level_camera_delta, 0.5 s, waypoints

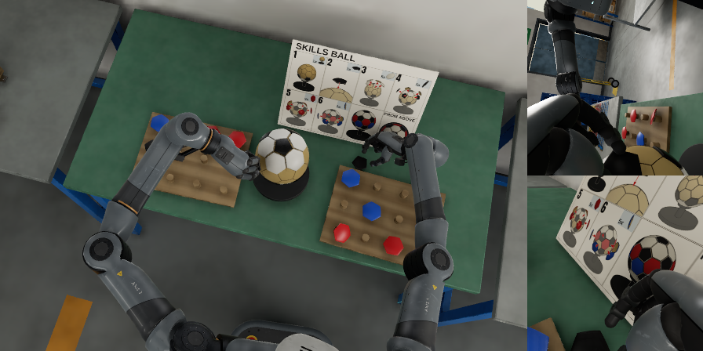R 331 1512 585, -43 88 -20, -34 5 94, 17, tips 17 23 123, 26 69 125, 6 44 75, -13 40 67. L -30 1308 482, 55 78 28, -60 14 79, 12, tips 15 -27 123, 25 -66 125, 6 -45 64, -14 -43 57. Base. Camera 2334, 0 95 33, 100 0 0

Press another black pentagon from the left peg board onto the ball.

R497504499500500500501t500500500i501500500m500500500r500500500 L504507502501501501488t501493498i499507498m500500500r500500500 B500500500
